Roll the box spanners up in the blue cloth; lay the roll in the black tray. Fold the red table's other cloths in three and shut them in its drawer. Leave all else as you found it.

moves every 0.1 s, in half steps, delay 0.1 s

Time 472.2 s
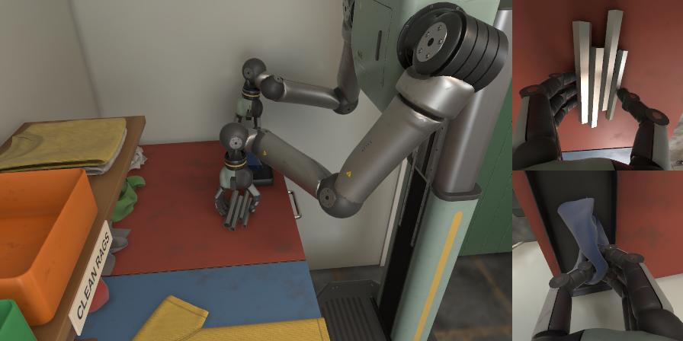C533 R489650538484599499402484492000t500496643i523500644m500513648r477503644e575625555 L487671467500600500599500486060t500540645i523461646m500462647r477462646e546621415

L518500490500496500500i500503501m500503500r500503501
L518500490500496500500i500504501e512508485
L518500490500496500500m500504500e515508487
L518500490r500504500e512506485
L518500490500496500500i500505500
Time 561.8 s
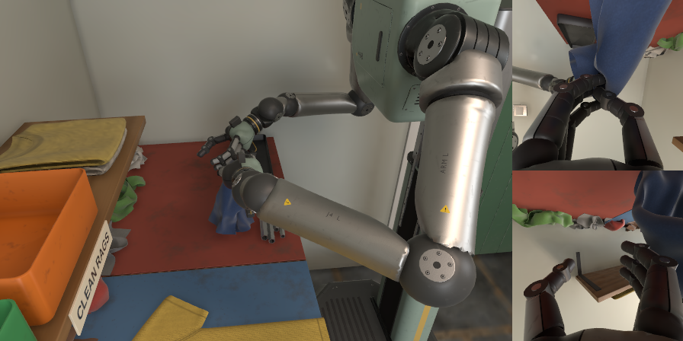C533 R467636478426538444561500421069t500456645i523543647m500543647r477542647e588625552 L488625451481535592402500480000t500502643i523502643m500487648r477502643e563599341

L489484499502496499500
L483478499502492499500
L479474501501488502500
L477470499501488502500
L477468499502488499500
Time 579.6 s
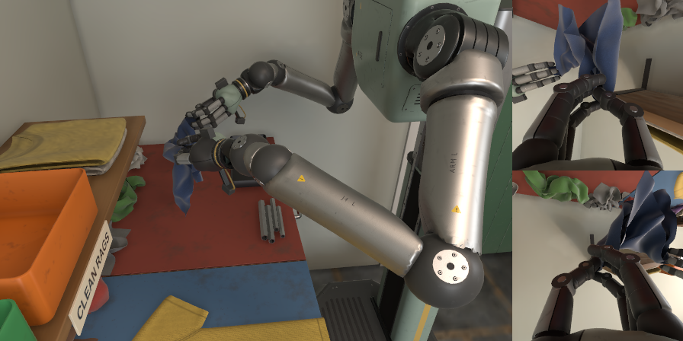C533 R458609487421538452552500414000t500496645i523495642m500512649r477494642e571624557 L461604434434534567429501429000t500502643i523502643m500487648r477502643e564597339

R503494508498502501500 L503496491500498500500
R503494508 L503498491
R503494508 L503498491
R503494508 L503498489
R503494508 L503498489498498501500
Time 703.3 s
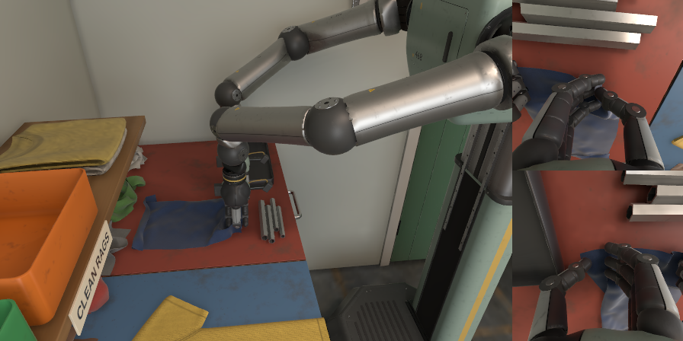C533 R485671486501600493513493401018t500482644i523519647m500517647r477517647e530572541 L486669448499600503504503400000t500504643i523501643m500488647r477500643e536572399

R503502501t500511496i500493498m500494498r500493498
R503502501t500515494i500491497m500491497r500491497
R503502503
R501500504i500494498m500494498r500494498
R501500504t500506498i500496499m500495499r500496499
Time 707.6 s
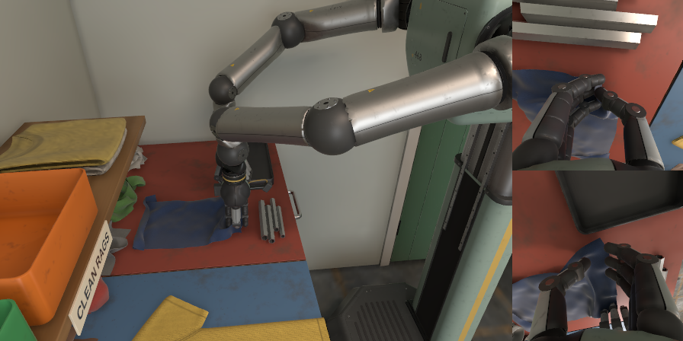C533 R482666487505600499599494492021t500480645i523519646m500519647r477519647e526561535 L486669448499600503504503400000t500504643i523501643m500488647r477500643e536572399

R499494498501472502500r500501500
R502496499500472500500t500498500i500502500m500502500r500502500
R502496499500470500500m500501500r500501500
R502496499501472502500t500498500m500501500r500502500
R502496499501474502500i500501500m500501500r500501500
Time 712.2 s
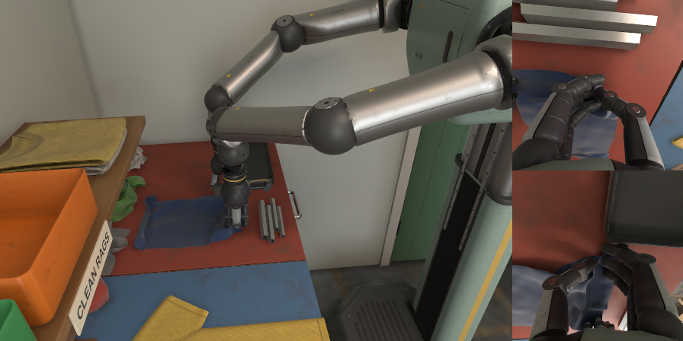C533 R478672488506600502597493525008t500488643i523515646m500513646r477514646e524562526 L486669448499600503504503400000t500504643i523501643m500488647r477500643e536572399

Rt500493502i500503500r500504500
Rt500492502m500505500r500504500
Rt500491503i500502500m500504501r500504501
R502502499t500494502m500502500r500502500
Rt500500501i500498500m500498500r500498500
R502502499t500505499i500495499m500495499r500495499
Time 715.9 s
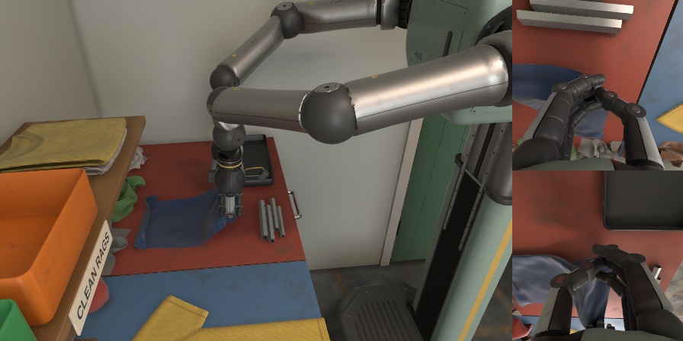C533 R477659488496600500599504514000t500500640i523501643m500512648r477501644e525554537 L482656444495600501504501400000t500504643i523501643m500488647r477500643e534562393

R482464497500504506500 L482462491499500504500
R480466496500504506500t500506497i500499499m500486494r500498499 L481464494500500506500
R480466496499504504500i500498500m500487495 L479464494500500506500e496468506
R479464494499502504500 L477464495499500504500e497466511
R478466497500502506500 L477464495499500504500
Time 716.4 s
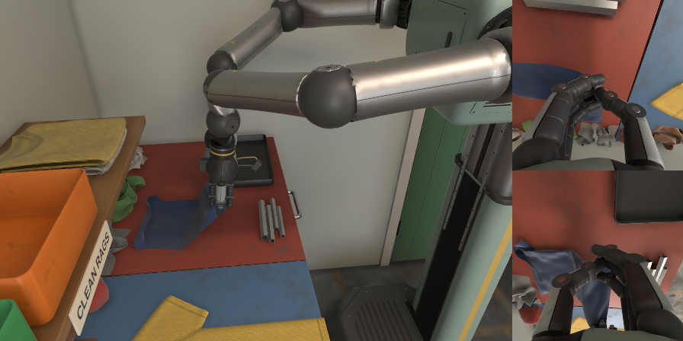C533 R471649487491600500599509509000t500502640i523500643m500511648r477500643e525550538 L477647442490600501504501400000t500504643i523501643m500488647r477500643e532553392

R478468497500504506500 L479466494499500504500
R478466497499504504500 L479464494500500506500
R480464496499504504500t500506497m500486494 L479464494500500506500
R480466496500504506500 L479464494500500506500
R480466496500502506500 L479464494
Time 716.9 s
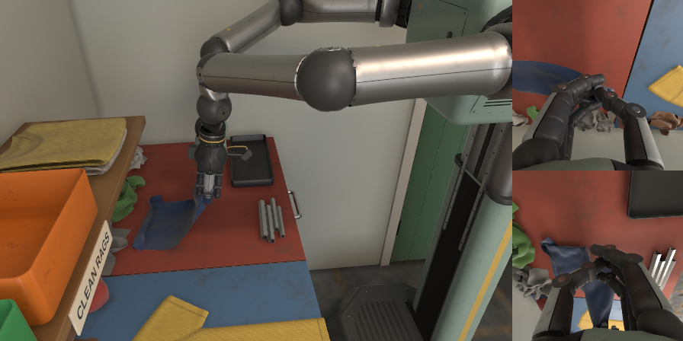C533 R464640486486599500599514506000t500502640i523499643m500511648r477499643e524544536 L469637441485599500504501400000t500504643i523501643m500488647r477500643e532547393

R480466496500502506500r500499500 L481466494501500504500
R480466496499504504500 L479466494500500506500
R482470496501504504500 L481468494500500506500
R484472497501502504500 L484472495500500506500
R487476498499502504500 L487476494
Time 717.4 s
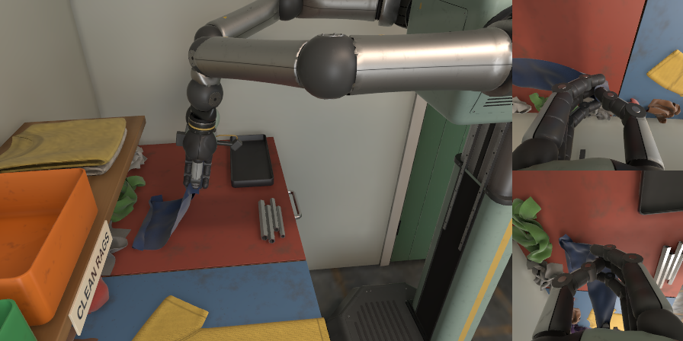C533 R458632485481598500598519503000t500502640i523499643m500511648r477498643e524541534 L463629440481598500504501400000t500504643i523501643m500488647r477500643e532543393

R491480497 L491480497e500480513
R496488499 L496488499e500484513
R500496500501500502500 Le499498511
L504498499
R504498499
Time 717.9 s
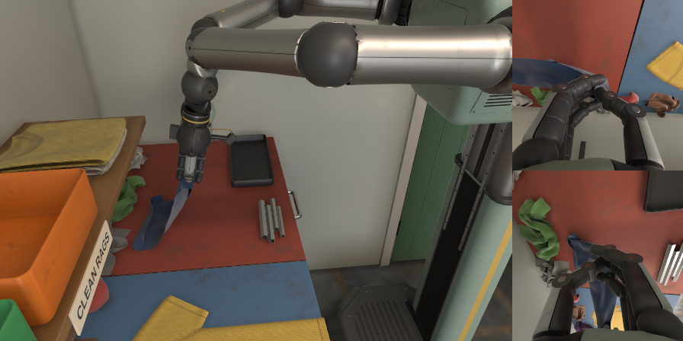C533 R455628485479598500598521502000t500502640i523499643m500511648r477498643e524539533 L460625439479598500504501400000t500504643i523501643m500488647r477500643e532539395

hold
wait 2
R498492501 L500496500501500502500
R492486501501498502500 L496492499501500504500
R488482502500498506500 L492488501502498506500e501486508
R484478503501496508500 L491486503500498506500
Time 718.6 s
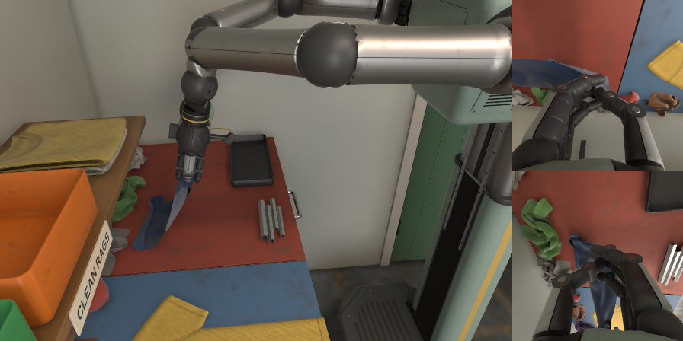C533 R454627485479598500598521503000t500502640i523499643m500511648r477498643e524539533 L459624439478598501504502400000t500504643i523501643m500488647r477500643e532539394

R482474504501496508500 L489482504500498506500
R480472502501496508500 L487482504501496508500
R480474502501496508500 L487484504501496508500
R479472501501494508500 L487484504503498508500
R480472502501494508500 L486484502503498508500
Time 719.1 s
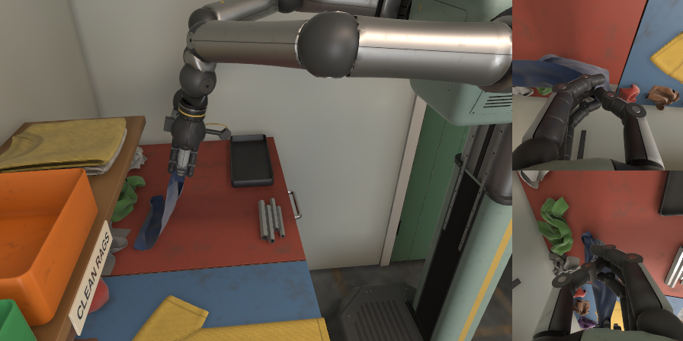C533 R448621486471596500596529506000t500502640i523499643m500511648r477498643e524536533 L455621440472596500507502400000t500504643i523501643m500488647r477500643e532536396

R480472502501496510500 L486484502501498508500
R480472504499496511500 L487484504501498508500
R480472502499496509500 L487482504501496508500
R478472503501496508500 L486482502501496508500
R480472502501494508500 L486484502501498508500
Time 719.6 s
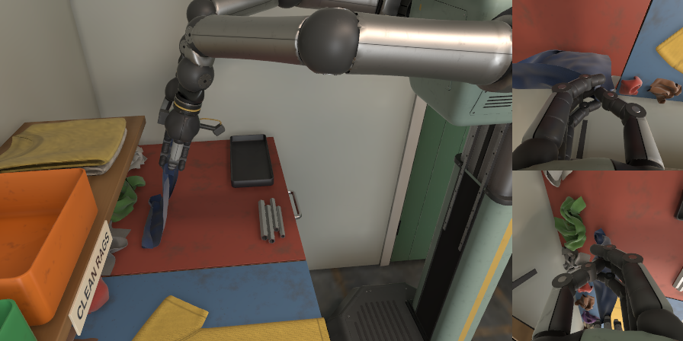C533 R441613487463593498592537511000t500502640i523499643m500511648r477498643e525532534 L449616442465594501509504401000t500504643i523501643m500488647r477500643e532534397

R482474502501496508500 L488486502503498508500
R484476501501496508500 L491486503502498506500
R488480502501496508500 L492488501500498506500
R491484503 L494490500
R496490501 L498494501
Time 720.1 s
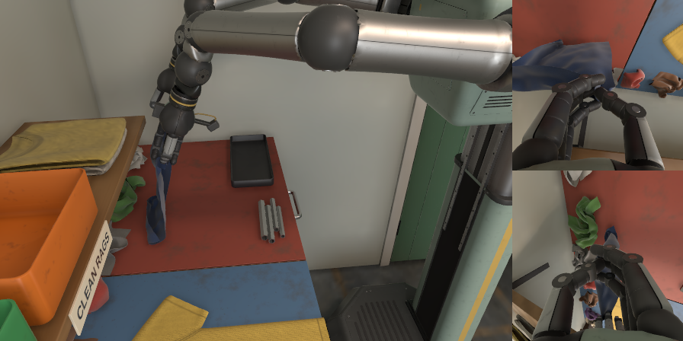C533 R436607488457590497589543515000t500502640i523499643m500511648r477498643e525531535 L446613443460591501511506401000t500504643i523501643m500488647r477500643e532534397

hold
hold
hold
hold
hold
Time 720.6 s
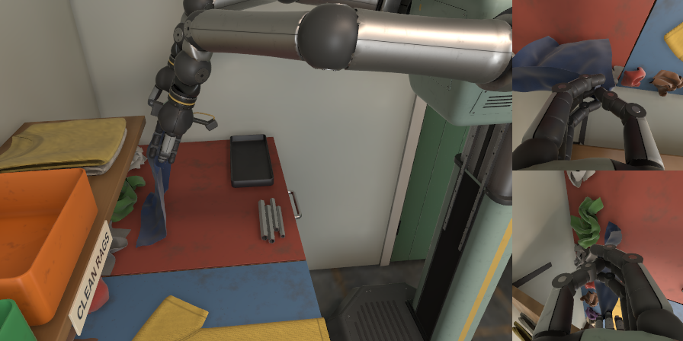C533 R435606488457590497589543515000t500502640i523499643m500511648r477498643e525530535 L445613443459591501511505401000t500504643i523501643m500488647r477500643e532534398

hold
L506498498
hold
hold
hold
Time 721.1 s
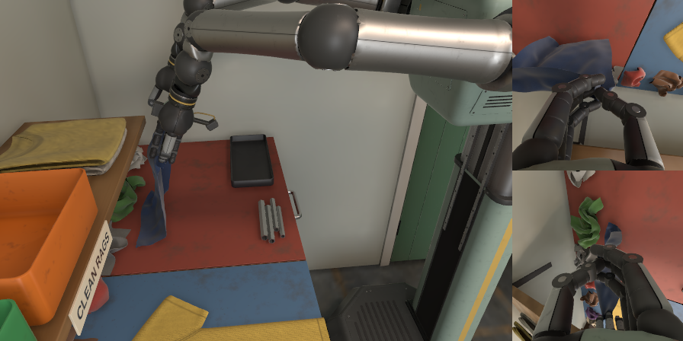C533 R435606488457590497589543515000t500502640i523499643m500511648r477498643e525530535 L445613443459591501511506401000t500504643i523501643m500488647r477500643e532534398

hold
R508504497 L509502497
R516510497501500497500e497500491 L515508495501500497500
R522516495500502494500 L521512493500500494500
R523518494500502494500 L523514492500502494500
R526524496499502492500 L527520493499502492500
R528524495499502492500 L528520491499502492500
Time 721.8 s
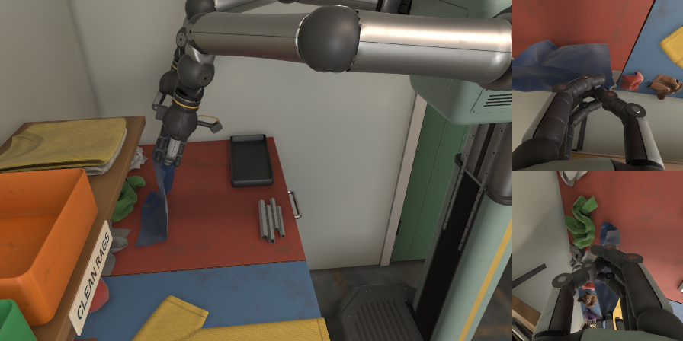C533 R438610487460591497590540514000t500502640i523499643m500511648r477498643e525531535 L449615442462593501510505401000t500504643i523501643m500488647r477500643e532534395

R530526494499502492500 L529520493499502492500
R530526494501504491500 L529520493499502492500
R530526494501504491500 L529520493499502492500
R529526493499502492500 L528520491499502492500
R530524494499502492500 L529522493499502492500
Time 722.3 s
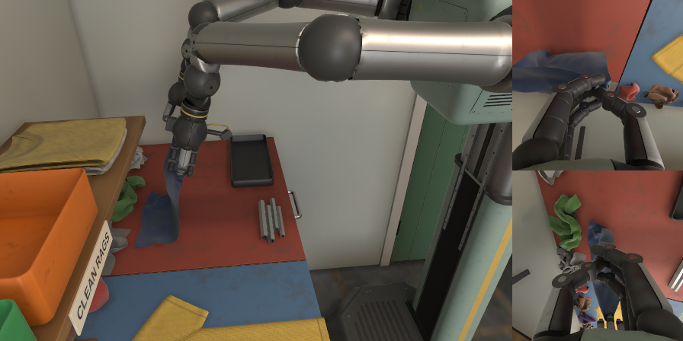C533 R446618486468595498594532512000t500502640i523499643m500511648r477498643e524535535 L457622440470595501509504400000t500504643i523501643m500488647r477500643e532537392

R530524496499502492500 L528522495499502492500
R530526494499502492500 L528524495500502494500
R528526497500502494500 L526524496498500494500
R528526495500502494500 L526524496498500494500
R531528498500502494500 L527524498500502494500
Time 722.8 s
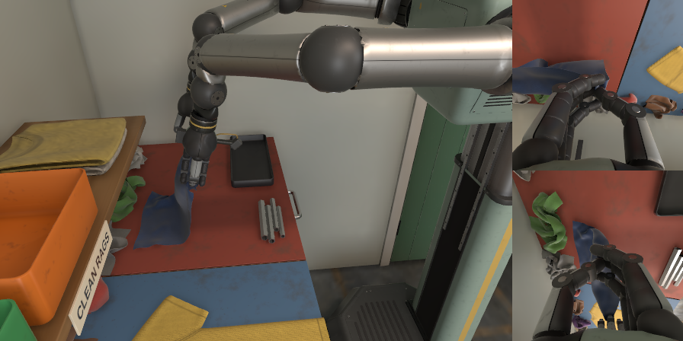C533 R453626485474597499596526510000t500502640i523499643m500511648r477498643e524538535 L463629439476597500508502400000t500504643i523501643m500488647r477500643e532540390

R531526498500502494500 L525526498501500496500
R529526499500502494500 L525526498501500496500
R528526497500500494500 L527524498500500494500
R529526499500500494500 L524524496500500494500
R529526499501502496500 L525526498500502494500
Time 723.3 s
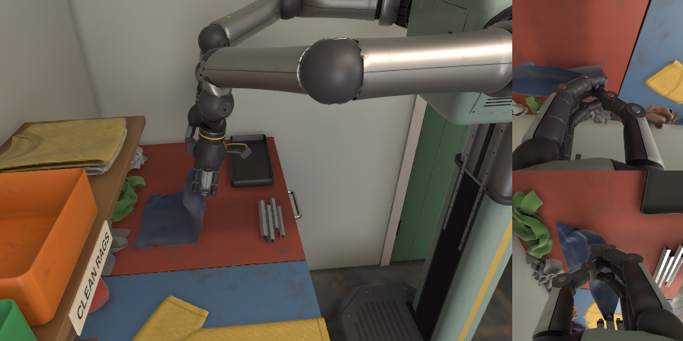C533 R460633484480598499598520508000t500502640i523499643m500511648r477498643e524541536 L469635439481598501507502400000t500504643i523501643m500488647r477500643e532544388

R529526499501502496500 L525526498
R529526499500502494500 L527524498501500496500
R529526499500502494500 L527524498500500494500
R529526499500500494500 L525524498500500494500
R529528499500500494500 L525526498500500494500
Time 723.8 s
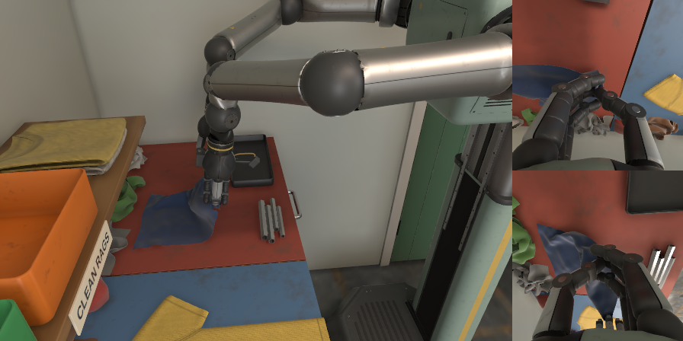C533 R468642484485599499599515507000t500502640i523499643m500511648r477498643e524546538 L476643438487599501507502400000t500504643i523501643m500488647r477500643e533549386

R527528499500502494500 L525526498501502496500
R527526499501502496500 L525526498499502496500
R529526499501500496500 L525526498499500496500
R529528499501500496500 L525526500501500496500
R527528499500502494500 L523526499501500496500
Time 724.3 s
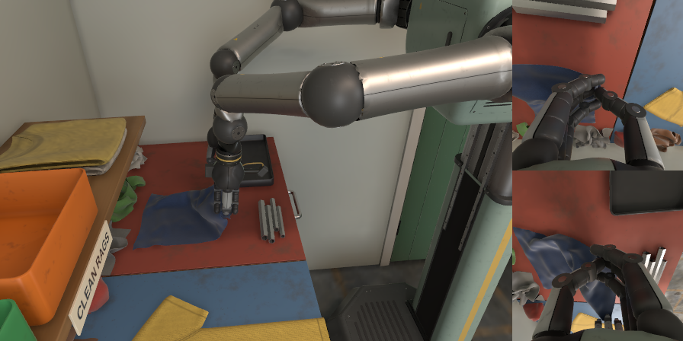C533 R475649484490599500599510506000t500502640i523499643m500511648r477498643e525550538 L482650438491600500506501400000t500504643i523501643m500488647r477500643e533552386

R527528499500502494500 L523528499500502494500
R527528499501500496500 L523528499
R528528501501500496500 L525526498501500496500
R528528501501500496500 L525526498501500496500
R527526499501502496500 L523524499501500496500
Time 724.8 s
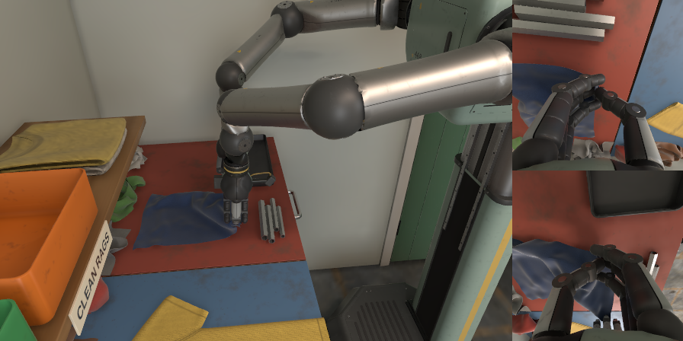C533 R482657484495600500600505505000t500502640i523499643m500511648r477498643e525555538 L488658438495600501505501400000t500504643i523501643m500488647r477500643e534557385

R525524500500502494500e499510492 L521522499499502496500
R523522499 L519522500499502496500
R519518500499500498500 L517518501501500496500
R515514501499500498500 L515512499
R509506501499500498500
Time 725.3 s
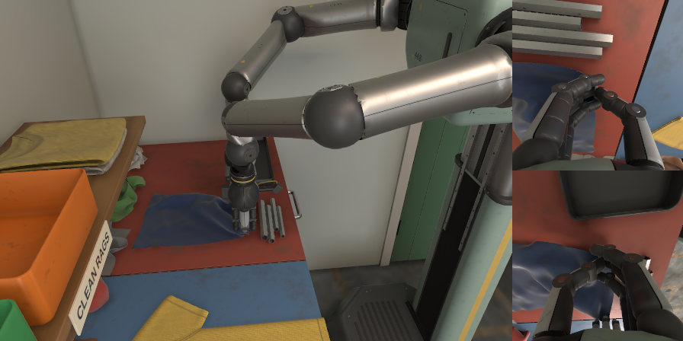C533 R488664484499600500600501504000t500502640i523499643m500511648r477498643e526558538 L493664438500600501505501400000t500504643i523501643m500488647r477500643e534561386

L504502499
R504498499
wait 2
R502498499
L503498497
L503498495
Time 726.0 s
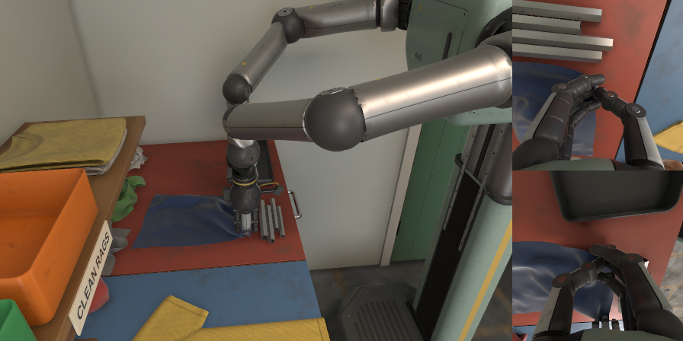C533 R489665484500600500600500504000t500502640i523499643m500511648r477498643e526559539 L493666438500600501505501400000t500504643i523501643m500488647r477500643e535562385

R503500501 L504498492
L503498491
R505498503 L503498491
L503498491
R504498501 L503500489498502501500
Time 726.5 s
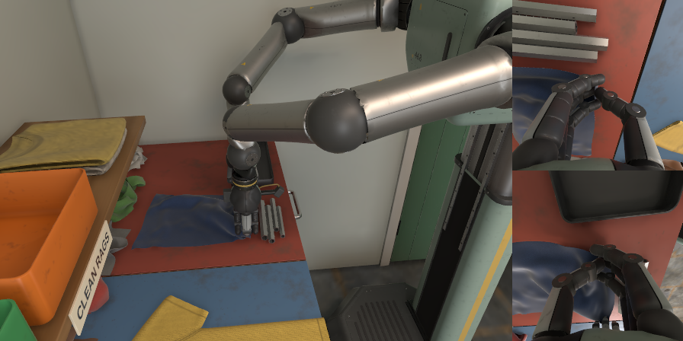C533 R489665485500600500600500504000t500502640i523499643m500511648r477498643e526559539 L494666436500600501505501400000t500504643i523501643m500488647r477500643e535562384

R504500501 L503500489
L504498488
R503500503 L504498488m500514495
L503500489
R505500503 L503500489
